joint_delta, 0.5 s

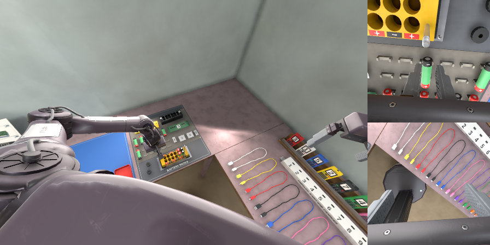R joints -19 129 25 116 -73 33 137, 418 -324 1256, 0 0 -100, 0 -100 0, 110. L joints 44 58 -85 97 -53 -36 -17, 384 295 855, 11 11 -99, -70 72 0, 21. Torso joints 907. Base. Head 20 54. Camera 124 25 1608, 54 20 -82, 34 -94 0

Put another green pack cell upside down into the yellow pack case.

R499500500499500500500500 L499499500499502501499500 B500500500
